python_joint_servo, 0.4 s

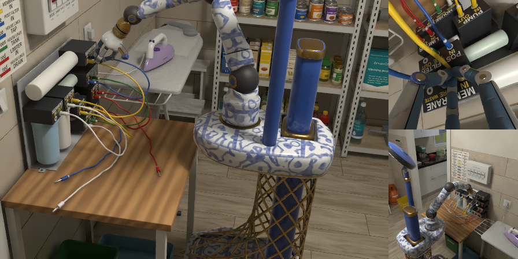R joints 47 29 46 97 148 -27 162, 661 -101 314, 61 -1 -79, 69 51 52, 0, tips 0 -9 144, 9 -1 144, -4 0 146. Torso joints 583. Base. Camera -39 1747 1075, 14 -87 -48, -98 -18 4
arm.servo_j([0.814, 0.504, 0.800, 1.696, 2.589, -0.469, 2.829])
arm.gripper.move(0.000)
arm.move_thumb(0.000, -0.009, 0.144)
arm.move_index(0.009, -0.001, 0.144)
arm.move_middle(-0.004, 0.000, 0.146)
torso.move(0.583)
base.move(0.000, 0.000, 0.000)

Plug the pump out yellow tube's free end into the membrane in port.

arm.servo_j([0.786, 0.525, 0.785, 1.668, 2.574, -0.466, 2.838])
arm.gripper.move(0.026)
arm.move_thumb(0.000, 0.011, 0.132)
arm.move_index(-0.018, -0.011, 0.123)
arm.move_middle(0.027, -0.015, 0.118)
